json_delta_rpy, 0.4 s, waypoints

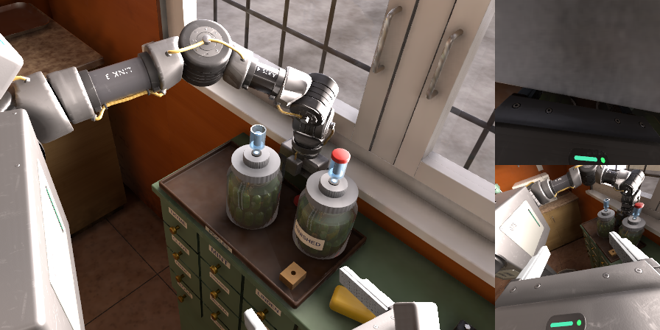R 380 -226 383, -7 94 -32, 100 7 0, 110. L 639 201 37, -8 -3 -100, 38 -93 0, 93. Camera 214 -415 803, 31 66 -69, 92 -39 5

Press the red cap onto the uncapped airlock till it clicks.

{"right": {"position": {"x": -0.3, "y": 0.1, "z": 0.1}}, "left": {"position": {"x": 0.1, "y": 0.7, "z": -10.9}, "rotation": {"roll": 0.0, "pitch": -0.2, "yaw": 0.0}}}
